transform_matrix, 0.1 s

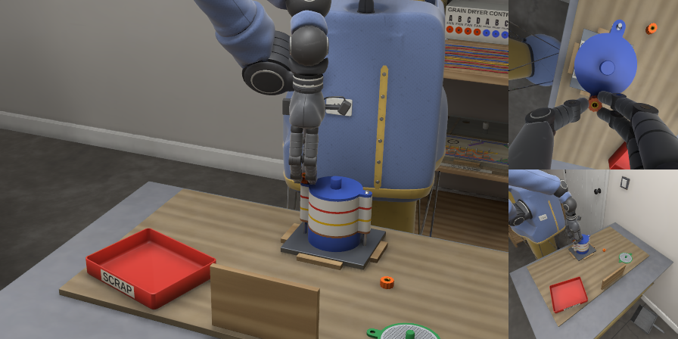R 542 -84 170, 1 0 -100, 100 -1 1, 14, tips 0 -19 176, 15 17 178, -15 17 178. Base. Camera 2094 104 874, -90 -17 -41, -18 98 -1
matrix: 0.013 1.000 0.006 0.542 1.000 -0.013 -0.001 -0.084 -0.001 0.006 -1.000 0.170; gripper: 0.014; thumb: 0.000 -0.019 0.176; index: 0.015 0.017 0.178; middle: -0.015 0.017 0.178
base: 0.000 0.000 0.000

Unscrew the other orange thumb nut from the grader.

matrix: 0.019 1.000 0.006 0.542 1.000 -0.019 0.000 -0.084 0.000 0.006 -1.000 0.170; gripper: 0.000; thumb: 0.000 -0.013 0.175; index: 0.015 0.012 0.177; middle: -0.015 0.013 0.177
